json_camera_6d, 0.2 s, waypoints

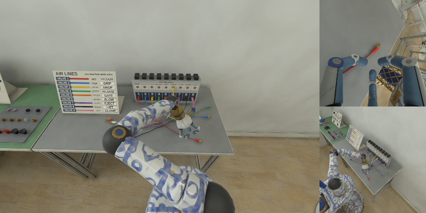R 188 160 774, 51 71 49, 7 53 -85, 27, tips 0 -21 132, 18 11 133, -19 11 132. Base. Head 0 48. Camera 1595, 0 -67 -74
{"arm": {"position": [0.188, 0.160, 0.774], "rotation": [0.857, -0.468, -0.216, 0.075, 0.527, -0.847], "gripper": 0.027, "thumb": [0.000, -0.021, 0.132], "index": [0.018, 0.011, 0.133], "middle": [-0.019, 0.011, 0.132]}, "base": [0.000, 0.000, 0.000], "head": [0.000, 0.836]}

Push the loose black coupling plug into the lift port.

{"arm": {"position": [0.181, 0.155, 0.768], "rotation": [0.856, -0.495, -0.146, 0.142, 0.498, -0.855], "gripper": 0.027, "thumb": [0.000, -0.021, 0.132], "index": [0.018, 0.011, 0.133], "middle": [-0.018, 0.010, 0.132]}, "base": [0.000, 0.000, 0.000], "head": [0.000, 0.836]}
